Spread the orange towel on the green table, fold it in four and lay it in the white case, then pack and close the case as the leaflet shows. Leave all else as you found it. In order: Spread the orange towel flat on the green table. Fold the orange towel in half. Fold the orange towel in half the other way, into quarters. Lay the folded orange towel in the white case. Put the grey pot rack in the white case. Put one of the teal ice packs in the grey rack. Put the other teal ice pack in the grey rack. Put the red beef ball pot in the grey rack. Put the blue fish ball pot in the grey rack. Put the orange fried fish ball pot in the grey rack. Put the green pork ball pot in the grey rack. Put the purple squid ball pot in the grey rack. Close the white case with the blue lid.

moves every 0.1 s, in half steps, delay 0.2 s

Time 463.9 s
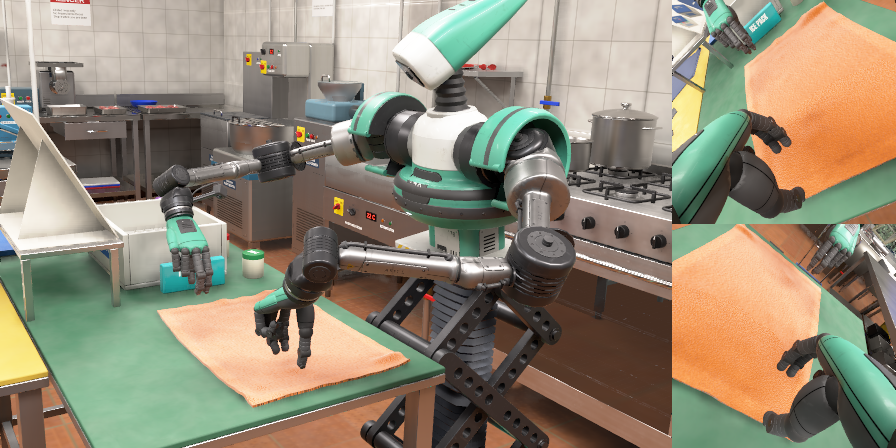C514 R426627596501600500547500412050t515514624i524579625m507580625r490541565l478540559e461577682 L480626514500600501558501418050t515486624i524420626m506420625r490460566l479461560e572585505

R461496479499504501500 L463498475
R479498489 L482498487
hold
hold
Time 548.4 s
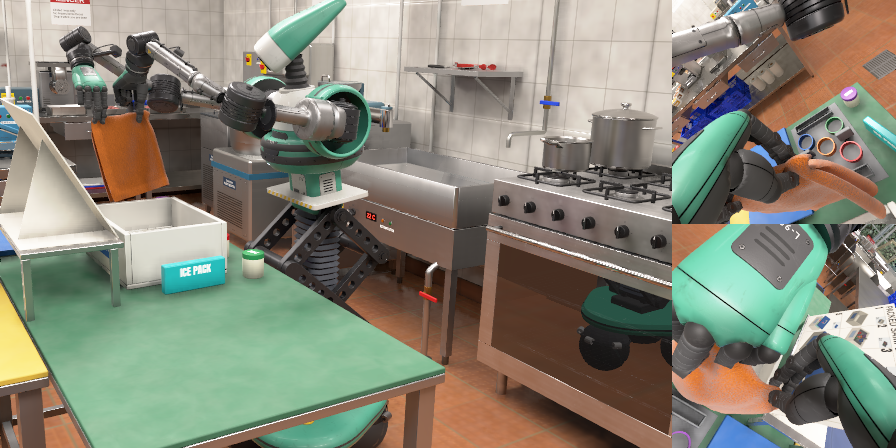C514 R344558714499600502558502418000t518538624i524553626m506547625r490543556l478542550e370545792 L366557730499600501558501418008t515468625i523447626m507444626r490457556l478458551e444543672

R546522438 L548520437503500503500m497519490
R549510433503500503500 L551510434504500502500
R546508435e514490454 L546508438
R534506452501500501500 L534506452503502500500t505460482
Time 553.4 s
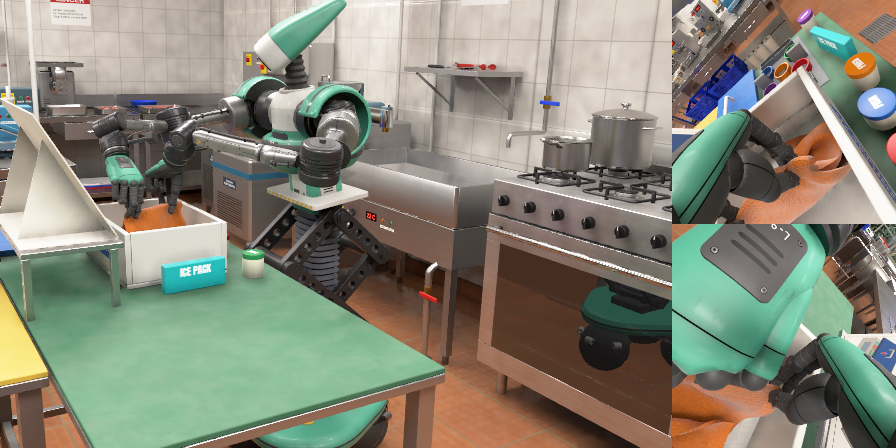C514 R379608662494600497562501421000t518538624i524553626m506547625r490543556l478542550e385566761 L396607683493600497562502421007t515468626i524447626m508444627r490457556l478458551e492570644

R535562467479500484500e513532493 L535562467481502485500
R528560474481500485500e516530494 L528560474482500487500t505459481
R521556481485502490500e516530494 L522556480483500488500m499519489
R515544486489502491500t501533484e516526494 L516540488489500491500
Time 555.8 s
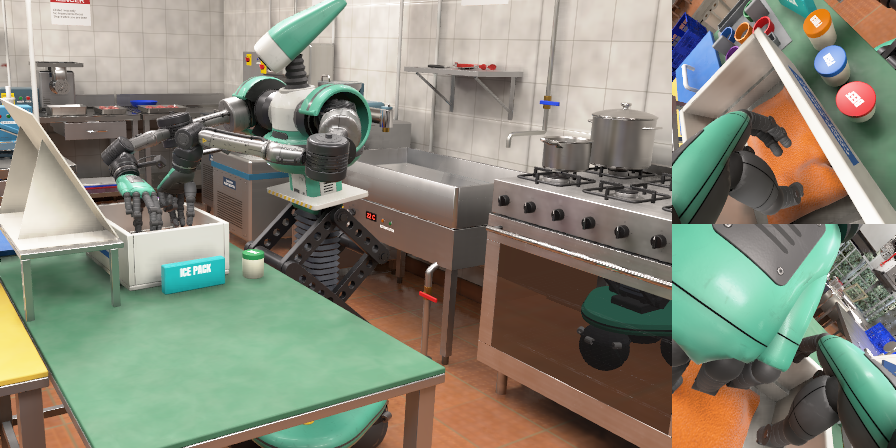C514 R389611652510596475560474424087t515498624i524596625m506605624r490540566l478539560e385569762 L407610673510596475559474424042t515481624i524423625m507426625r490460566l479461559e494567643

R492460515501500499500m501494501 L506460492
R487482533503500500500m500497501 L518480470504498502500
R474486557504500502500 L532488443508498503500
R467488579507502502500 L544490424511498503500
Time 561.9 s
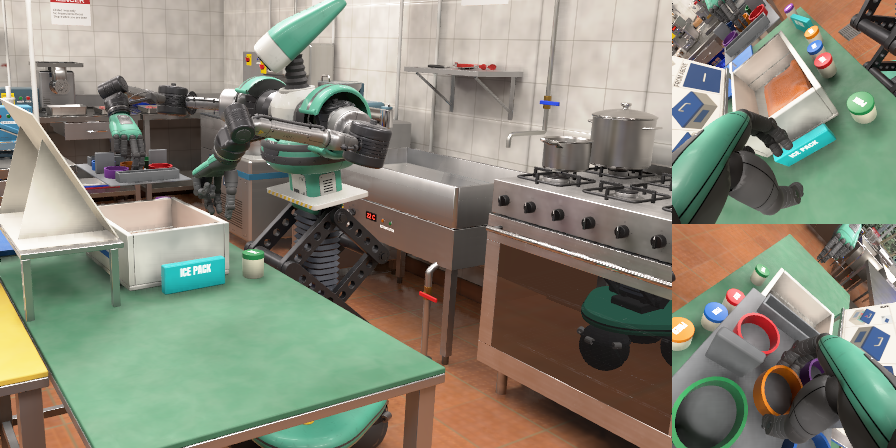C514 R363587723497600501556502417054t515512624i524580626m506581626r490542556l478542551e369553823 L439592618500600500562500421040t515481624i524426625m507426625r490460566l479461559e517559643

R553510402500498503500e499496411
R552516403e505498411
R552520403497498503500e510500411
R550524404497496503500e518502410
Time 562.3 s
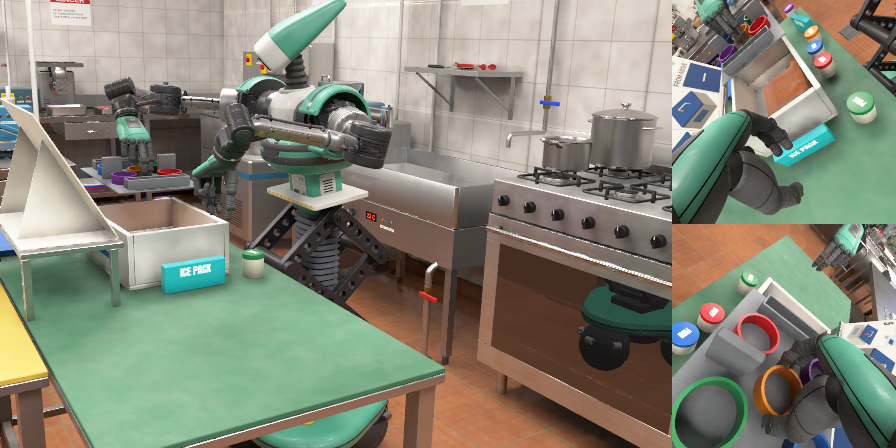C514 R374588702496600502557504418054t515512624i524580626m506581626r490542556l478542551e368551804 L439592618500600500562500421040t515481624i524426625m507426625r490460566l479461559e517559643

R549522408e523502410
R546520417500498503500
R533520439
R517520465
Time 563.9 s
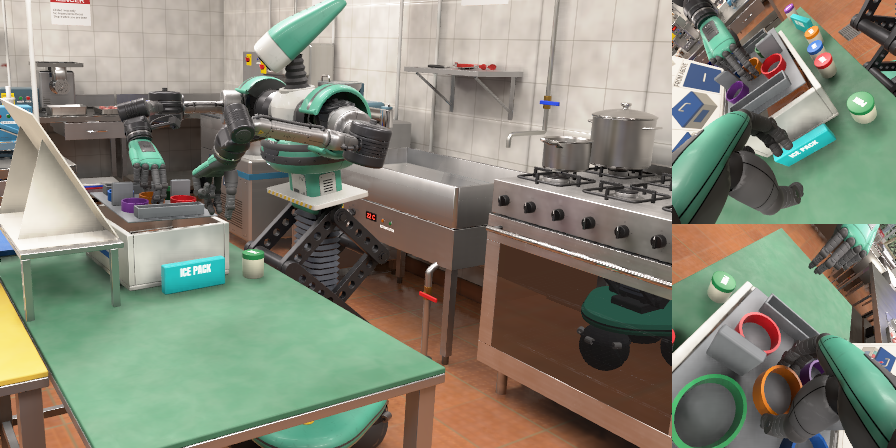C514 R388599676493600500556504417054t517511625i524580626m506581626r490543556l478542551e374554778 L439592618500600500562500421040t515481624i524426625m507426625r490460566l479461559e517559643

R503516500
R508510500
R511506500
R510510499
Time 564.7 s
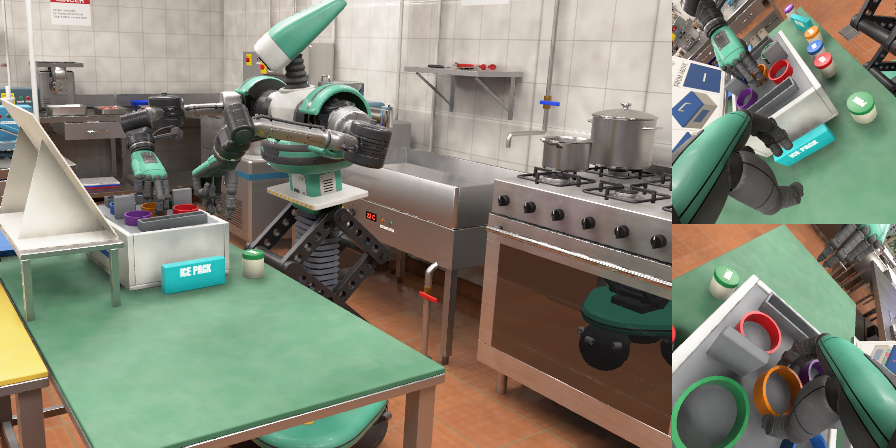C514 R389606675494600500556503417054t515511624i524580625m506581626r490543556l478542551e374557777 L439592618500600500562500421040t515481624i524426625m507426625r490460566l479461559e517559643

R494560503499500493500e503538500
R499556501499500496500e504532499
R500542500e504522499
R501528501e503514497
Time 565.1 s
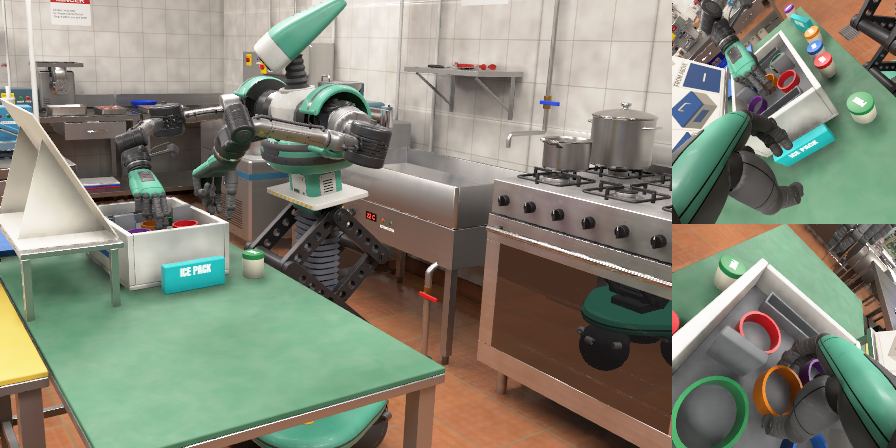C514 R388618675499600500556500417054t515511624i524580625m506581626r490543556l478542551e374563778 L439592618500600500562500421040t515481624i524426625m507426625r490460566l479461559e517559643

R501518501e501510499
R500508500e500504497
hold
hold
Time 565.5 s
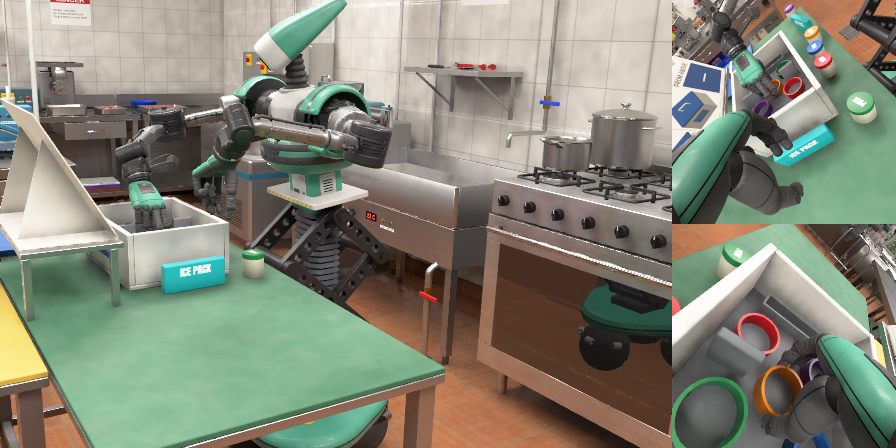C514 R388624675500600499556499417054t515511624i524580625m506581626r490543556l478542551e375567778 L439592618500600500562500421040t515481624i524426625m507426625r490460566l479461559e517559643

hold
R501502501t501512499i499494500m500495499 L499500501500496500500
Rt501500500i500500501m500499500 L499502501500490500500
R501500501t500499500i500501500m500501500 L497504503499482499500
R500496500t500499500i500501500m500501500 L494508505499474499500
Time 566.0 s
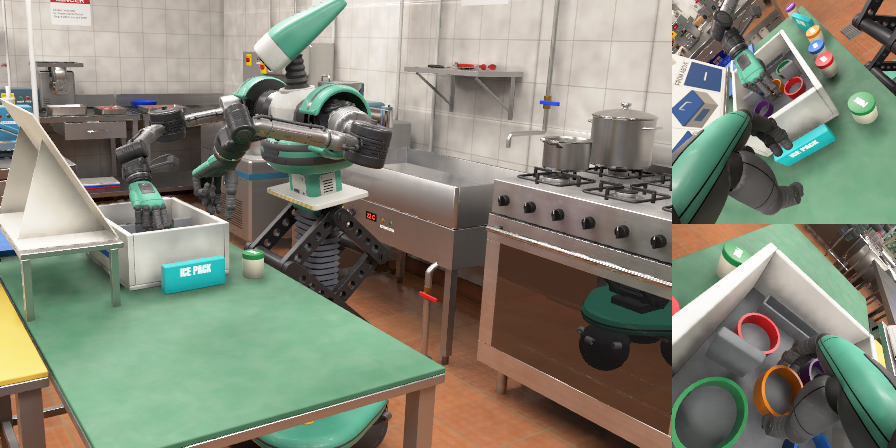C514 R388624675499600499556499417055t515511624i524580626m506581626r490543556l478542551e375567777 L439592618500600500563500423040t515481624i524426625m507426625r490460566l479461559e517559643

R499486501t500499500i500502499m500502500 L493510507499468499500
R500472503t500498500i500503500m500503500 L493510507496464498500
R501450513t500492500i500508500m500508500r500498503l500500502 L494510508496462498500
R500432527t500493500i500508500r500497504l500499503 L493510510499462499500
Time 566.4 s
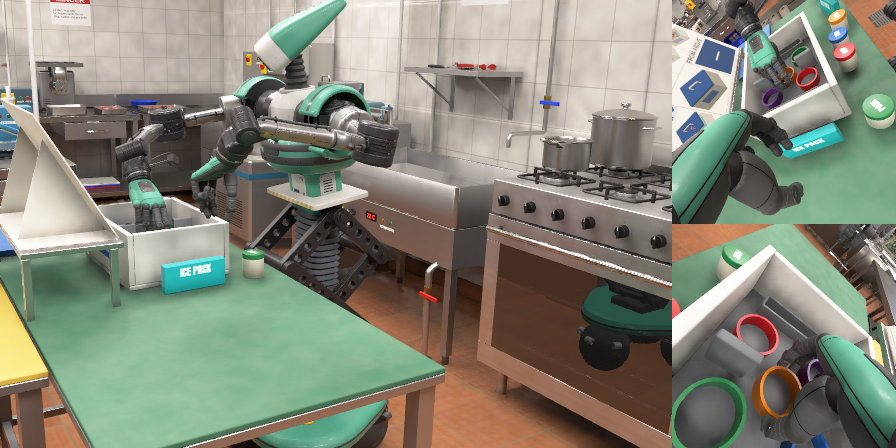C514 R388622675500600499556500417059t515509624i524582625m506583626r490543556l478542551e375567778 L437594619502600499577498437040t515481624i524426625m507426625r490460566l479461559e521559644

R497430555t500496500r500498506l501498506e475464556 L493510510499462499500
R495442583e471466581 L491510508499462499500
R498456603501500499500l500500503 L491510508497460497500
R499466610r500500502l500500502 L491510508497462497500
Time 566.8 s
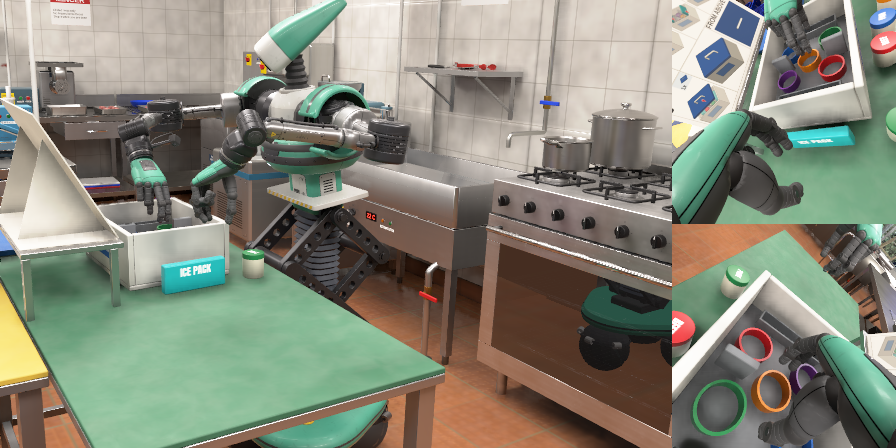C514 R388609683499600499556499417073t515502624i524590625m506591626r490540561l479540556e372561784 L436596620504600499592496461040t515481624i524426625m507426625r490460566l479461559e527557646

R499472610r500500502l500500502 L493510507499462499500
R497472609r500500502e499488605 L493510507500462497500
R499472610r500500502e507486605 L493512507500462497500
R499472610503498497500e516488608 L491512508500462497500
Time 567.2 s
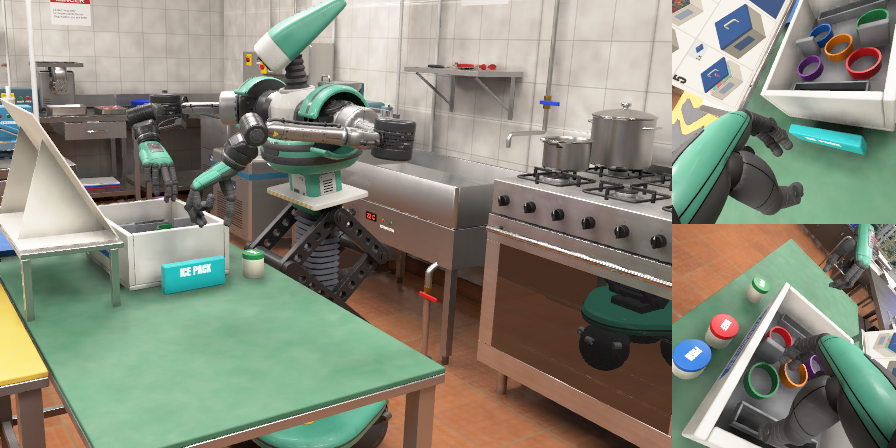C514 R388602706499600498556499417073t515502624i524591625m506591626r490540564l479540559e368558806 L434599622506600499599494488040t515481624i524426625m507426625r490460566l479461559e531556648

R499474610 L493510507500462497500
R496472610l500499501 L493510507500462497500
R496474610 L493510507500460497500
R497472609 L491510508500460497500
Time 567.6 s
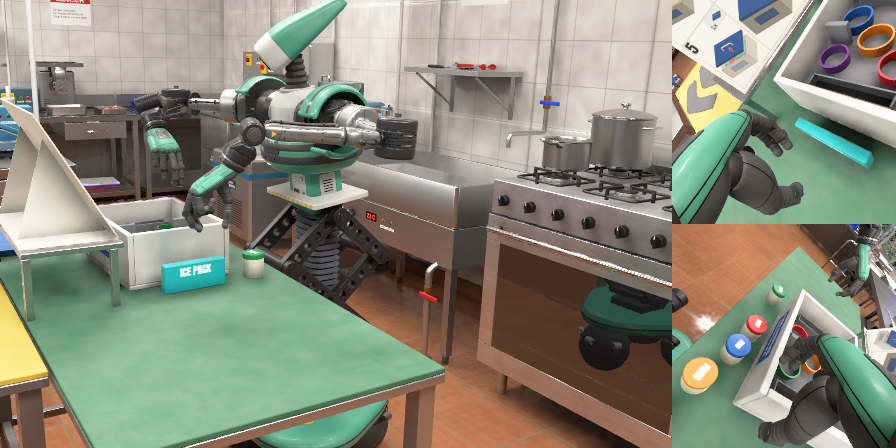C514 R387596729500600499556499417073t515502624i524591625m506591626r490540566l479540559e371555829 L432601623508600502598492516040t515481624i524426625m507426625r490460566l479461559e533556649

R499476599 L493510507500462497500
R500482585 L493512507500462497500
R498496557 L493512507500462497500
R499508528 L491512505500462497500
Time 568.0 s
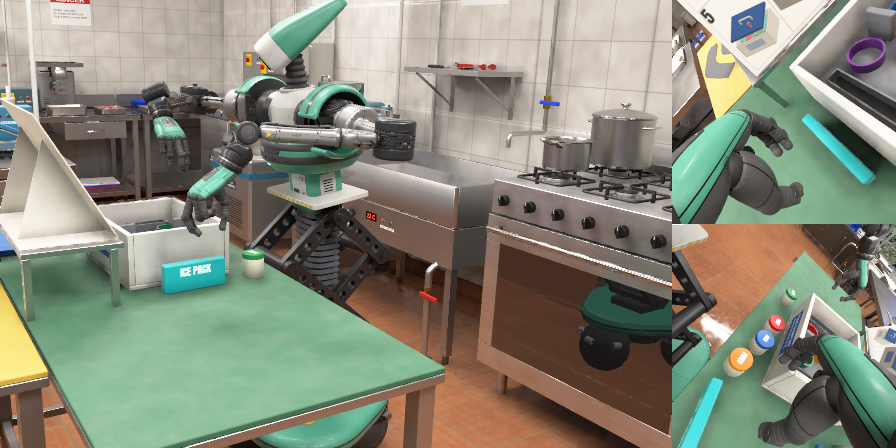C514 R387591751500600499556499417073t515502624i524591625m506591626r490540566l478539560e381554849 L431603625509599505590490543040t515481624i524426625m507426625r490460566l479461559e532556648

R498510510 L491512505500462497500
L490512507503462497500
L493510507503460497500
L493510507501462499500
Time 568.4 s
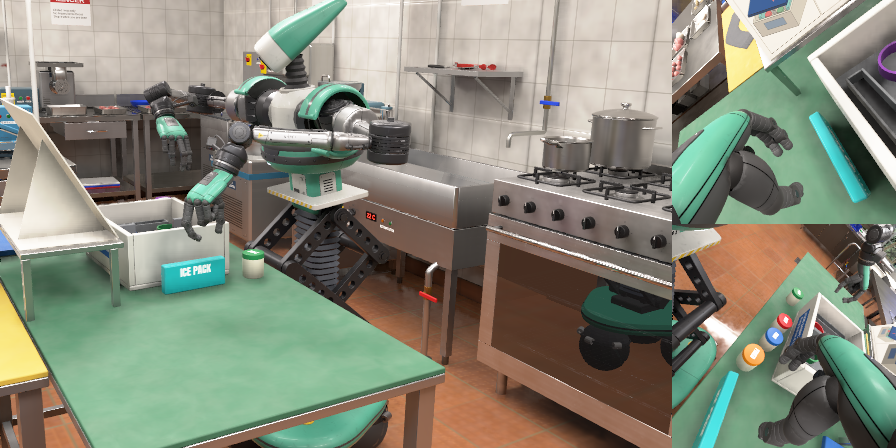C514 R387592756500600500556500417073t515502624i524591625m506591626r490540566l478539560e386554856 L429606626509599508574488566040t515481624i524426625m507426625r490460566l479461559e529558647

L493510507501462499500
L493512507503462497500e471508492
R500500500 L493512507503462497500e471506492
L493510507501462499500e471504492
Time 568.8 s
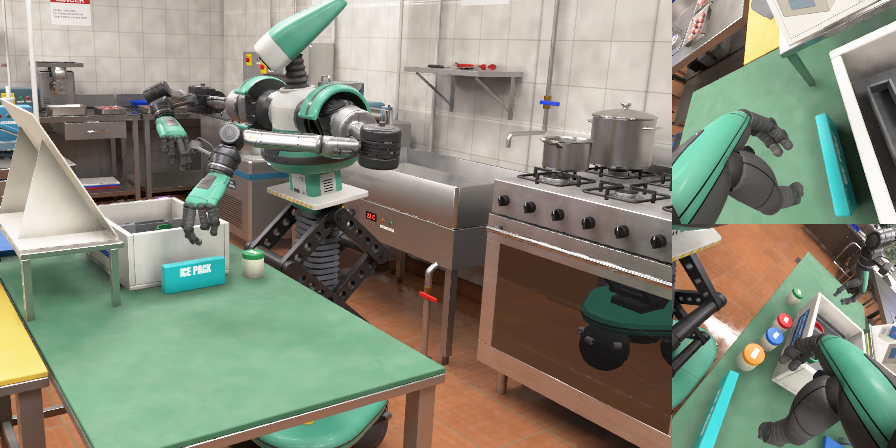C514 R387592756500600500556500417073t515502624i524591625m506591626r490540566l478539560e386554856 L427608628507599513553485584040t515481624i524426625m507426625r490460566l479461559e524560645

L493510507501462499500e469510493
L493510507501462499500
L494510505501462499500
L494512505503462500500
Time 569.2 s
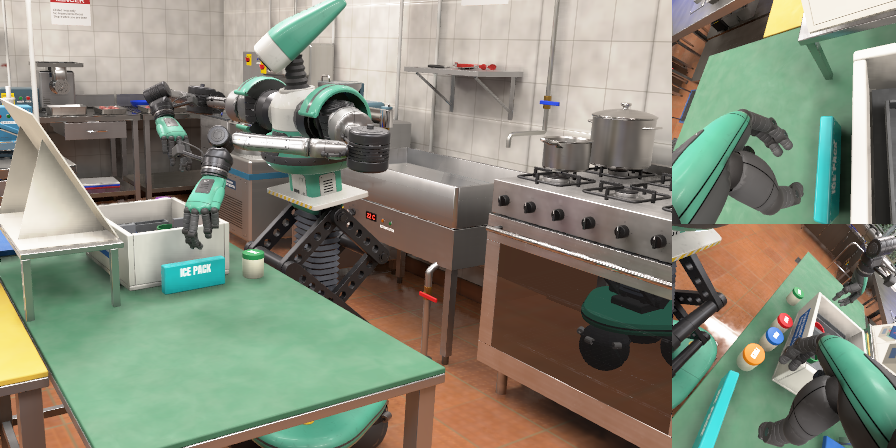C514 R386592756500600500556500417073t515502624i524591625m506591626r490540566l478539560e386555856 L426611629504599516527483595040t515481624i524426625m507426625r490460566l479461559e518562644

L493512507503462500500
L493512507503462500500
L493510507501462499500
L494510505503462500500
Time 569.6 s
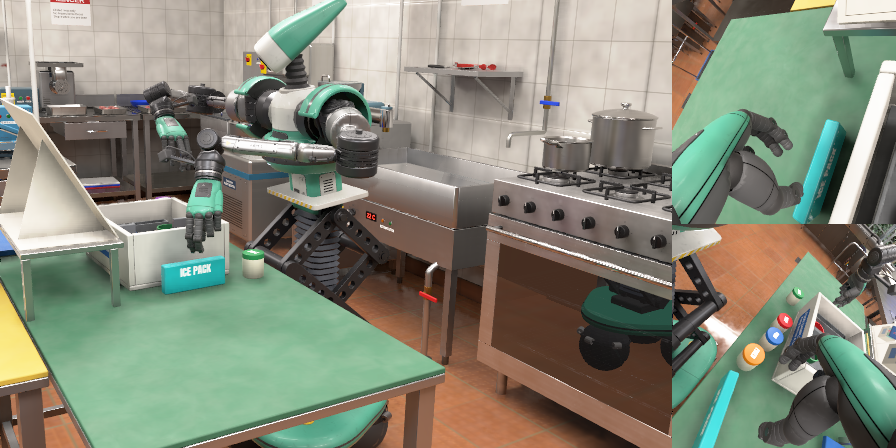C514 R386592756500600500556500417073t515502624i524591625m506591626r490540566l478539560e386554856 L424614631499598519500481598040t515481624i524426625m507426625r490460566l479461559e511565643

L494512508503462500500
L494512508503462500500
L494510508503462500500e473506500
L493510507503462500500e473504500
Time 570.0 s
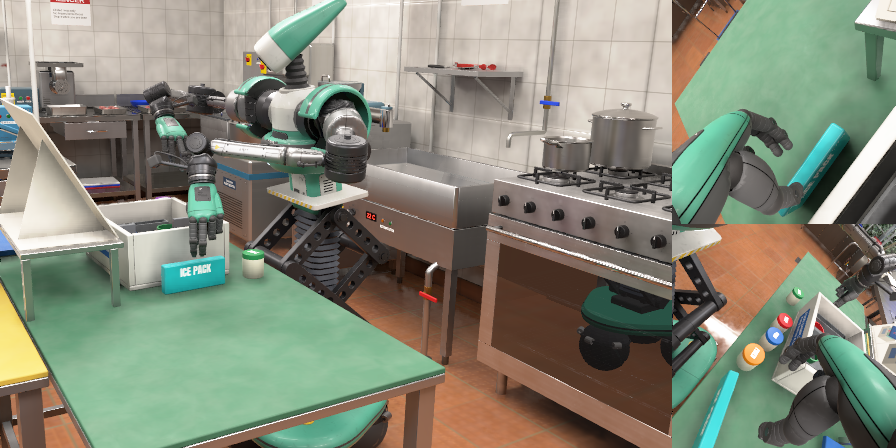C514 R386592756500600500556500417073t515502624i524591625m506591626r490540566l478539560e386554856 L423616632494598520473479594040t515481624i524426625m507426625r490460566l479461559e505567643

L494510505501466501500
L495510507501470501500
L497506506501478501500
L499502501501486501500
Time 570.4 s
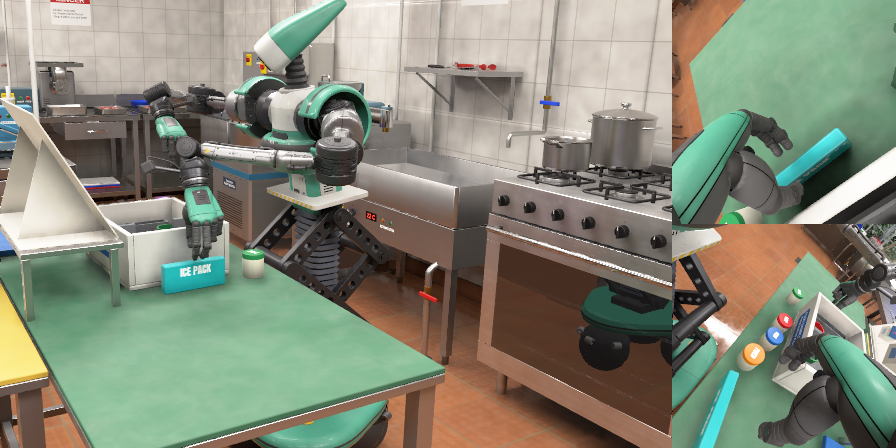C514 R386592756500600500556500417073t515502624i524591625m506591626r490540566l478539560e386554856 L421618633488597520449477583040t515481624i524426625m507426625r490460566l479461559e500569643

L500500500
hold
hold
L497508500t500496500i500505500m500504500
L496518498
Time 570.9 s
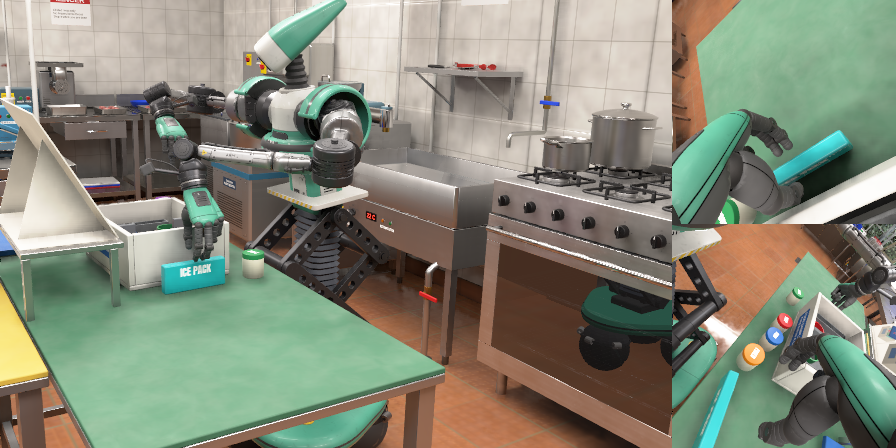C514 R386592756500600500556500417073t515502624i524591625m506591626r490540566l478539560e386554856 L421619634485597519442476578040t515481624i524426625m507426625r490460566l479461559e498570643

L496528498t500496500i500505500m500504500
L499530499t500496500i500505500m500504500
L500524500t500496500i500505500m500504500
L500514500t500496500i500505500m500504500
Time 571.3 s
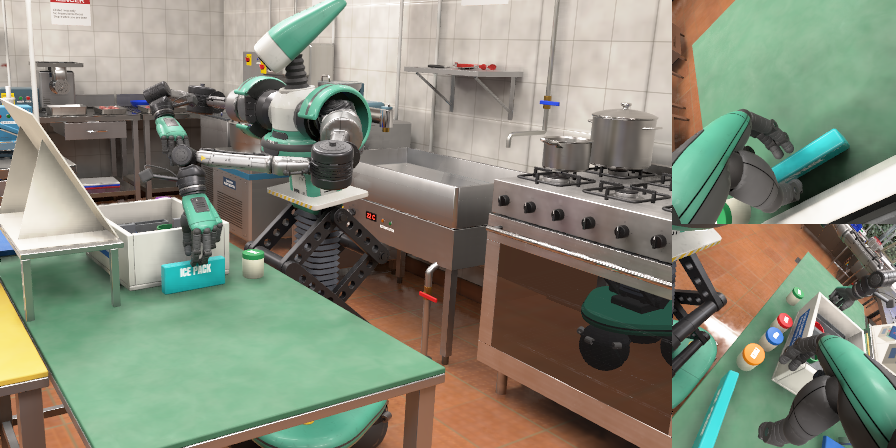C514 R386592756500600500556500417073t515502624i524591625m506591626r490540566l478539560e386554856 L420623634485597519442476578031t515477624i524431625m507430625r490460566l479461559e497571644

L500508500t500496500i499500500m500504500
Lt500495500m500504500
Lt500495500m500504500
Lt500499500i500501500m500501500
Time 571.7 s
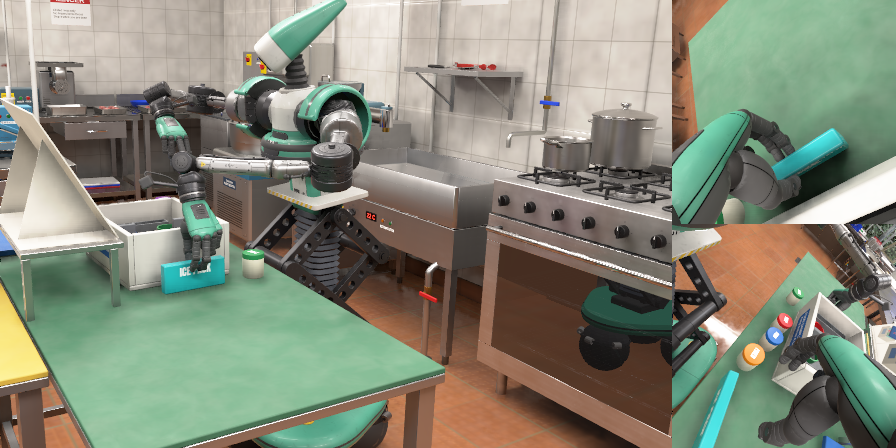C514 R386592756500600500556500417073t515502624i524591625m506591626r490540566l478539560e386554856 L420626634485597519442476578023t515472625i524435625m507435625r490460566l479461559e497572644

Lt500493498i500505499m500504498r500500499l500500499
Lt501485495i499508498m499507497r500500497l501500497
Lt502480493i499509497m499509496
Lt501482494m499509496r500500497l501499497
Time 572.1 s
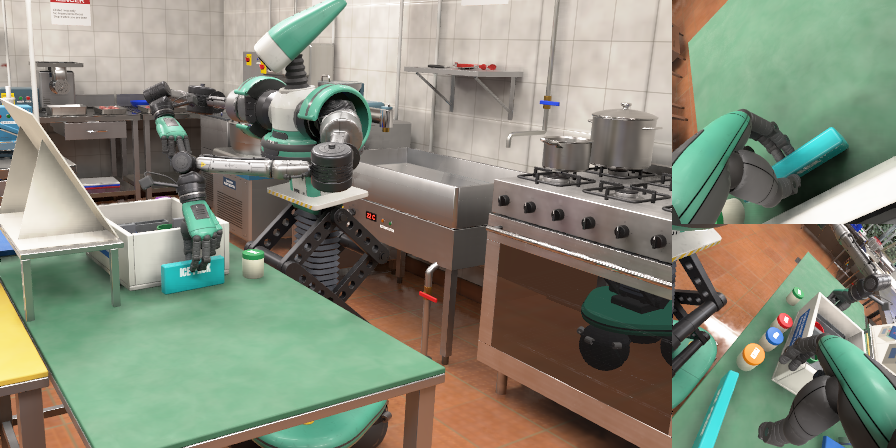C514 R386592756500600500556500417073t515502624i524591625m506591626r490540566l478539560e386554856 L420626634485597519442476578020t515470624i523435625m507436625r490460566l478461559e497573644

Lt501482494i499510497m500511496r500500497l501499497
hold
Lr500500497l500500498
Lm499510496r499500497l500500498
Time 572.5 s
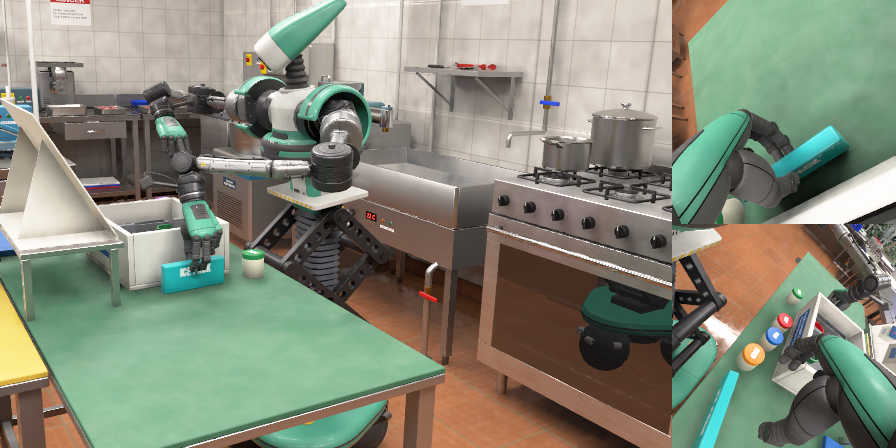C514 R386592756500600500556500417073t515502624i524591625m506591626r490540566l478539560e386554856 L420626634485597519442476578018t515468624i523436625m506436625r491460561l479460555e497573644

hold
L500498500r500499498l500499498
L500488500
L500476500
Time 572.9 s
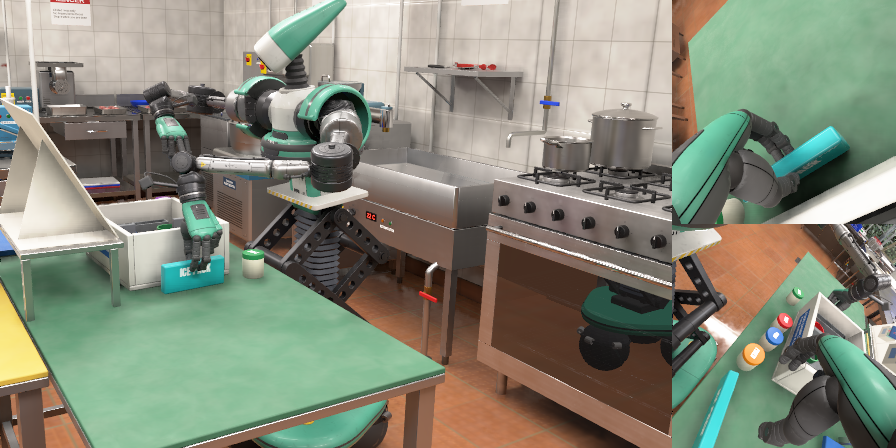C514 R386592756500600500556500417073t515502624i524591625m506591626r490540566l478539560e386554856 L420626634485597519442476578018t515469624i524436625m506436625r490460558l479460553e497573644

L500450500r499499499l500499499
L500428500e497472494
L500406500e495452491
L500396500r500499499e492436491
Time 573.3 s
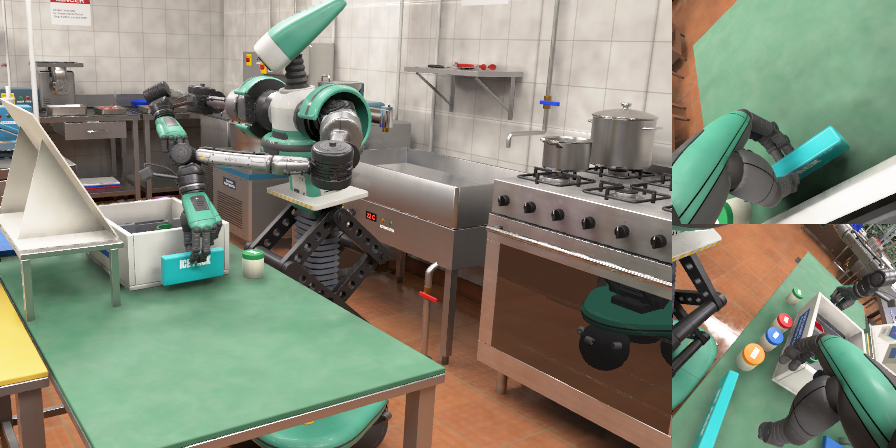C514 R386592756500600500556500417073t515502624i524591625m506591626r490540566l478539560e386554856 L420619634485597519442476578018t515469624i524436625m506436625r490459557l479459551e497571644

L499392501e492430494
L494394505501500499500e485424498
L482406525e473422503
L467422544503500500500e461424508
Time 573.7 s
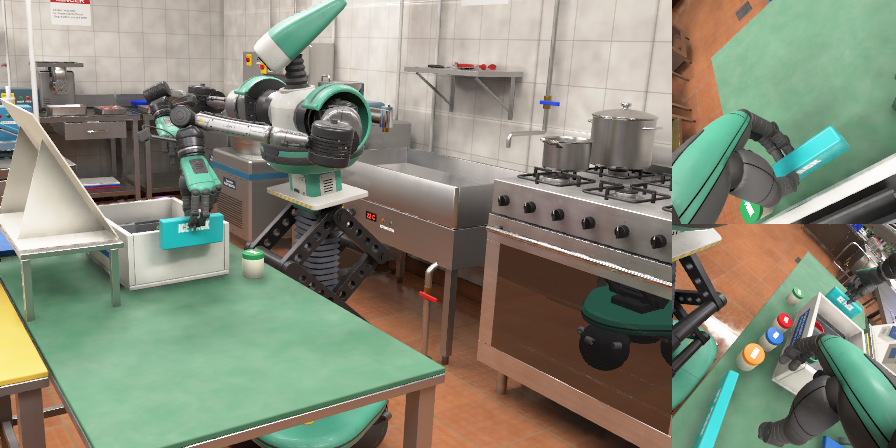C514 R386592756500600500556500417073t515502624i524591625m506591626r490540566l478539560e386554856 L419598634485597519442476578018t515469624i524436625m506436625r490458556l478458551e496559642

L451454565e453434514
L440486577504502502500e441444519
Re500496500 L436504584506502500500e434448526
L436512584506502500500e432450533
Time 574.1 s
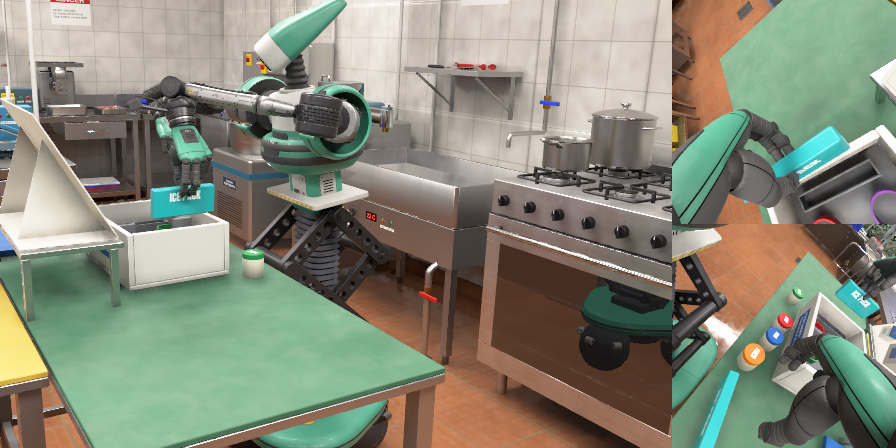C514 R387592756500600500556500417073t515502624i524591625m506591626r490540566l478539560e386555856 L412585645485597521443475578018t515469624i524436625m506436625r490458556l478458551e489544644

L437514583504502502500e429454538
L437512583504502502500e431468540
L437514583506502500500e429492538
L436514584507502502500e426504541
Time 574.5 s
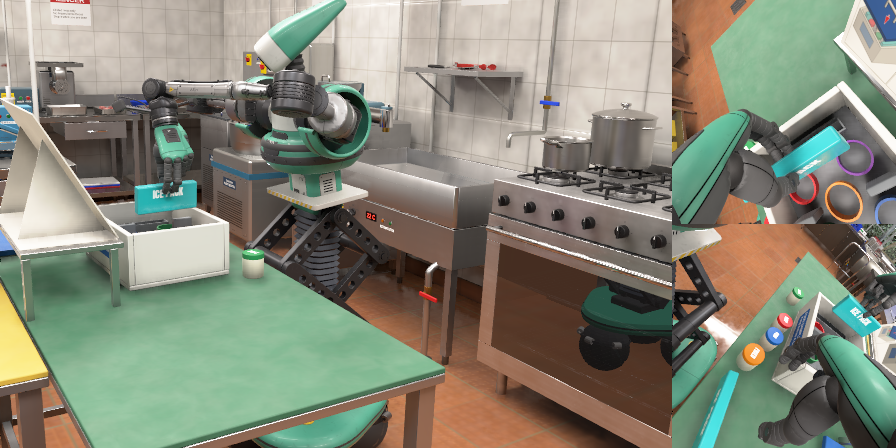C514 R386592756500600500556500417073t515502624i524591625m506591626r490540566l478539560e386554856 L398588662486596524444472578018t515469624i524436625m506436625r490458556l478458551e475533650

L437514585
L437512583504502502500
L437512583504504502500
L440518580504502502500
